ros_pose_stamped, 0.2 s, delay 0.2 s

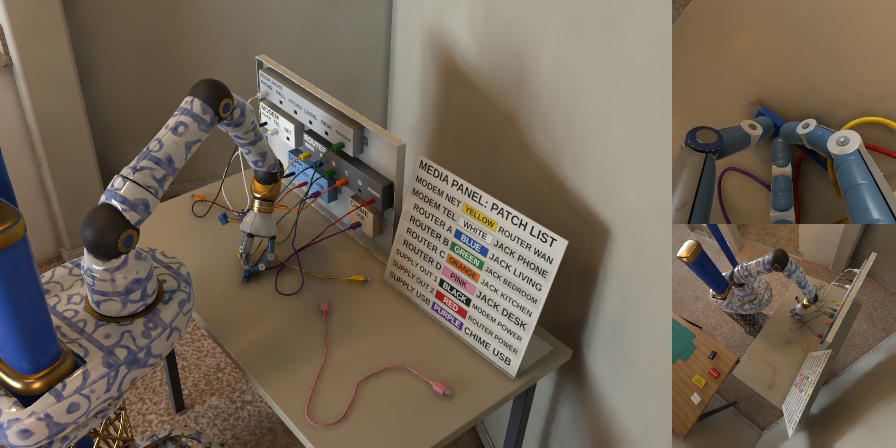R 423 3 796, -48 -14 -87, 83 26 -50, 6, tips 0 -19 146, 7 1 144, -7 2 143. Base. Camera -569 -1078 2030, 62 50 -60, 63 -78 0
pose: {position: {x: 0.4231, y: 0.0034, z: 0.7960}, orientation: {x: -0.575, y: -0.777, z: 0.205, w: 0.155}}
gripper: {position: 0.0060}
thumb: {thumb_x: 0.0000, thumb_y: -0.0190, thumb_z: 0.1465}
index: {index_x: 0.0067, index_y: 0.0011, index_z: 0.1436}
middle: {middle_x: -0.0071, middle_y: 0.0015, middle_z: 0.1433}
base: {forward: 0.0000, left: 0.0000, turn_left: 0.000}

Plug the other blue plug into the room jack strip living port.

pose: {position: {x: 0.4230, y: 0.0035, z: 0.7960}, orientation: {x: -0.575, y: -0.777, z: 0.205, w: 0.155}}
gripper: {position: 0.0072}
index: {index_x: -0.0073, index_y: -0.0039, index_z: 0.1346}
middle: {middle_x: 0.0069, middle_y: -0.0035, middle_z: 0.1343}
base: {forward: -0.0001, left: 0.0000, turn_left: 0.000}
